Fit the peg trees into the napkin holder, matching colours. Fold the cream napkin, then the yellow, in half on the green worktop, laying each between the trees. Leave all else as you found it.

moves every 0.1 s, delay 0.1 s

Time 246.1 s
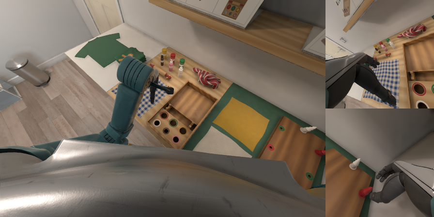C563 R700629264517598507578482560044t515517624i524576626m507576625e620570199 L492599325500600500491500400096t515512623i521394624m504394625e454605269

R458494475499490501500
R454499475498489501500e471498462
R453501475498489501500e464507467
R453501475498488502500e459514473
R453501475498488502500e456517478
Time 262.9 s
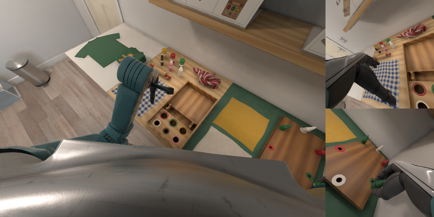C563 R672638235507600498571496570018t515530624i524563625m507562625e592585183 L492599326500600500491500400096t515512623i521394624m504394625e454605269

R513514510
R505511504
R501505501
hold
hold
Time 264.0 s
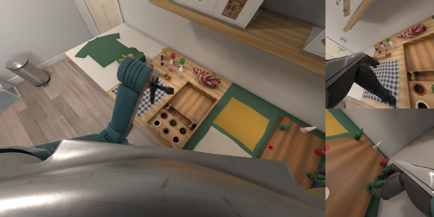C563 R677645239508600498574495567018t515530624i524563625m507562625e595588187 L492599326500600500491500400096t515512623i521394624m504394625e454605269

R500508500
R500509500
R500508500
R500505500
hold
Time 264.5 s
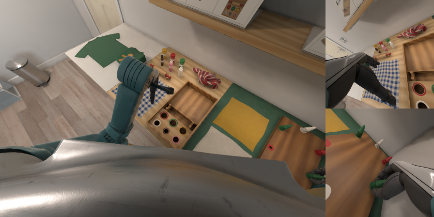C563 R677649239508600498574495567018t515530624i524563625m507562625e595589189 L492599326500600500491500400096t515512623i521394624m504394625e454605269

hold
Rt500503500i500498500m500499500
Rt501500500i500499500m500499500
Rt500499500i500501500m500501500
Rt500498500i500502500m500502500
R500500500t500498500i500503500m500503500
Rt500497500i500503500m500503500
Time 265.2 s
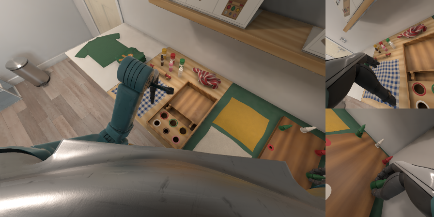C563 R677649239508600498574495567022t515527624i524565626m507564625e595589189 L492599326500600500491500400096t515512623i521394624m504394625e454605269

Rt500492500i500508500m500509500
Rt500491500i500510500m500511500
hold
hold
hold
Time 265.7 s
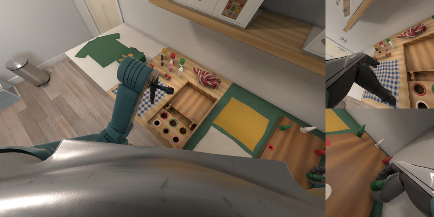C563 R677649239508600498574495567042t515518624i524575626m507575625e595589189 L492599326500600500491500400096t515512623i521394624m504394625e454605269

hold
R500490500
R500472500
R499458500
R498454500
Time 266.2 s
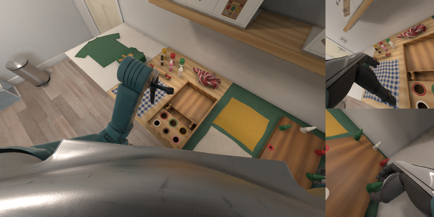C563 R677638239508600498574495567043t515518624i524576626m507576625e595585185 L492599326500600500491500400096t515512623i521394624m504394625e454605269

R489463497500497501500
R474479493500491501500
R460491488500486500500
R452497486500483500500
R449499486500482500500e464490478
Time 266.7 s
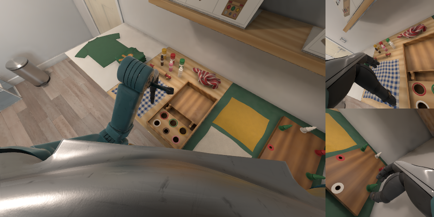C563 R661627235508600499560496580043t515518624i524576626m507576625e586579174 L492599326500600500491500400096t515512623i521394624m504394625e454605269

R449500487500482501500
R449500486500483501500
R449500486500483501500
R448500486500482501500e461490490
R448500486501482501500e463483489
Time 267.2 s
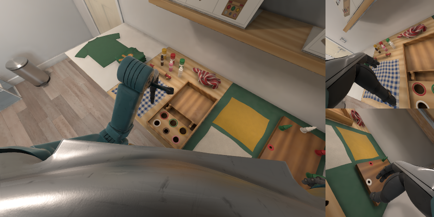C563 R631627227508600502529496596043t515518624i524576626m507576625e565572165 L492599326500600500491500400096t515512623i521394624m504394625e454605269

R448500486501482501500e471468485
R448500485500482501500e469471489
R449500485500482500500e462486499
R450501487500482500500e457497506
R456501488500484501500e464499508
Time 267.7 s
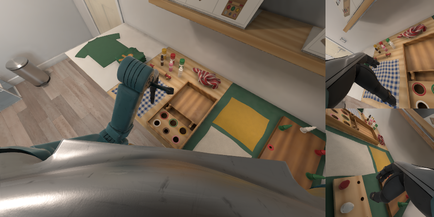C563 R604626219508600504497496600043t515518624i524576626m507576625e546562162 L492599325500600500491500400096t515512623i521394624m504394625e454605269

R466503491500487501500e474499507
R476508493500491501500e485499505
R485516496e493499502
R493516498
R498510499
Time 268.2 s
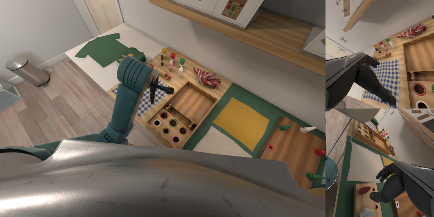C563 R595632217506600505486496599043t515518624i524576626m507576625e537562165 L492599326500600500491500400096t515512623i521394624m504394625e454605269

hold
R500501500
hold
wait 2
R500515500t500506500i500495500m500495500e507501498
R501529500e514502496
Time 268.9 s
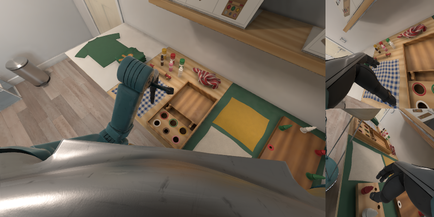C563 R595634217506600505486496599041t515519624i524575626m507575625e538562164 L492599325500600500491500400096t515512623i521394624m504394625e454605269

R501529500t500506500i500495500m500495500e515502496
R500522500t500502500i500499500m500499500e513501497
R499519500t501505499i500497499m500498499e511502498
R499518500t501500500i500499500m500499500e511502498
R500511500t500503500i500497500m500498500e507500498
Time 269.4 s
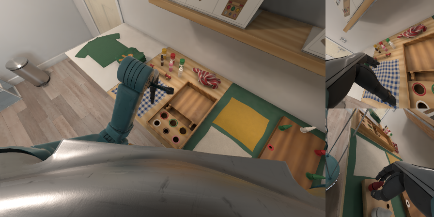C563 R595646217506600505486496599029t515526624i524570625m507570625e545564163 L492599326500600500491500400096t515512623i521394624m504394625e454605269

Rt500499500i500499500
R500500500t500502500
Rt500499500
Rt500501500i500498500m500498500
Rt500504500i500496500m500496500
Rm500496500
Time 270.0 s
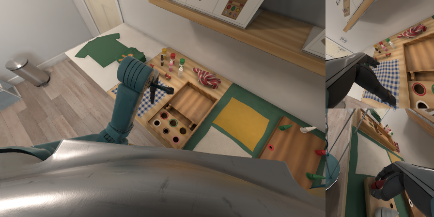C563 R595648217506600505486496599022t516528624i524566625m507566625e546563163 L492599326500600500491500400096t515512623i521394624m504394625e454605269

Ri500496500m500496500
Rt499503500i500496500m500496500
Rt499500500i500501500m500501500
Rt500504499i499500500m500500499
Rt501506498i499499499m500498499
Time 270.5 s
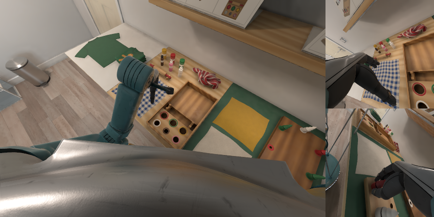C563 R595648217506600505486496599020t515530624i524565625m507564625e546563163 L492599326500600500491500400096t515512623i521394624m504394625e454605269

R500499500i500497499
R500494500i500496499m500497499e496500501
R501487500e492500502
R502476503e490498502
R507469508e494497500
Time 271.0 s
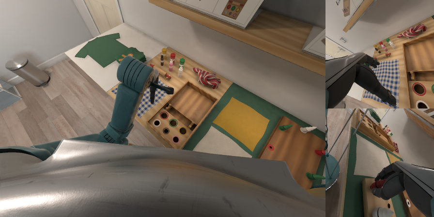C563 R595642217506600505486496599018t515530624i524563625m507564625e543563163 L492599325500600500491500400096t515512623i521394624m504394625e454605269

R519477520500499500500e521500495
R530490533500498500500e550503492
R536498540500497500500e555517500
R538501541e553527511
R538501542501498500500
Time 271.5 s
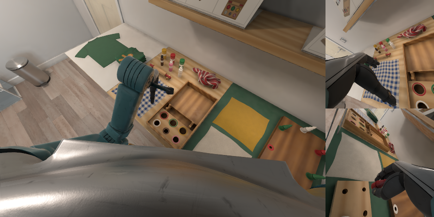C563 R612637236506600505483496598018t515530624i524563625m507564625e564569163 L492599325500600500491500400096t515512623i521394624m504394625e454605269

R538501541501498500500
R538502541500498500500e543530529
R538501541500498499500e540529534
R537501541500498499500e543520534
R536502540500498500500
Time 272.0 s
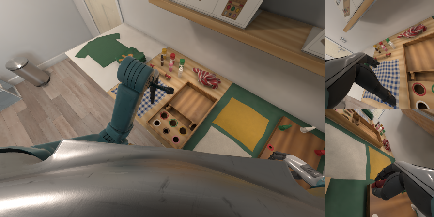C563 R633637258505600505479496598018t515530624i524563625m507564625e590582178 L492599325500600500491500400096t515512623i521394624m504394625e454605269

R535502538500498500500
R531503534500498499500
R521509523
R511514512
R504511505
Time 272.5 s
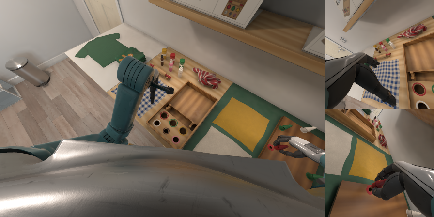C563 R644642271505600505477496597018t515530624i524563625m507564625e604585193 L492599325500600500491500400096t515512623i521394624m504394625e454605269

R501505501
hold
hold
R500500500
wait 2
R501502501
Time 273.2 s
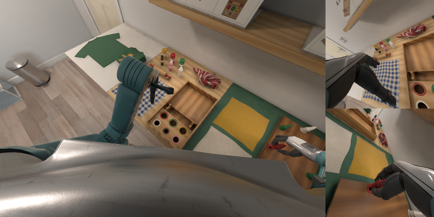C563 R644643271506600506477496597018t515530624i524563625m507564625e604586194 L492599325500600500491500400096t515512623i521394624m504394625e454605269

R502504501
R502505501
R501506501
R500507500
R500508500
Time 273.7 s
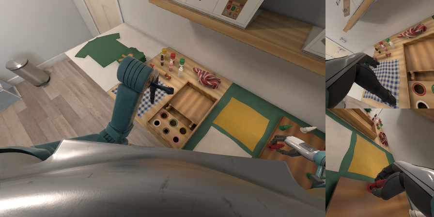C563 R645646272506600506477496597018t515530624i524563625m507564625e604587195 L492599325500600500491500400096t515512623i521394624m504394625e454605269

R500508500
R500507500
R500505500
hold
hold
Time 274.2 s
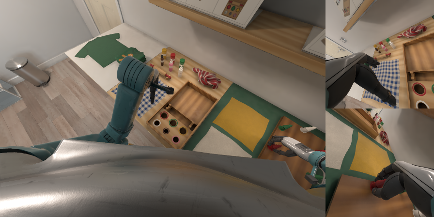C563 R645648272506600506477496597018t515530624i524563625m507564625e604588196 L492599325500600500491500400096t515512623i521394624m504394625e454605269

Rt501504500i500498500
Rt500501500i500499500m500499500
Rt500499500i500501500m500501500
Ri500502500m500502500
Rt500498500i500502500m500502500
Rt500497500i500503500m500503500
Rt500494500i500506500m500506500
Rt500490500i500510500m500510500
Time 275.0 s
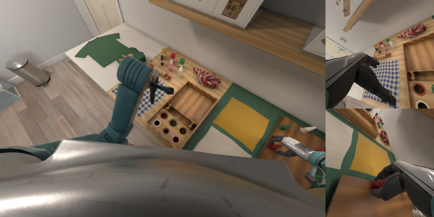C563 R645649272506600506477496597030t515525624i524569625m507570625e604588196 L492599325500600500491500400096t515512623i521394624m504394625e454605269

hold
hold
hold
hold
R500497500
R500481500
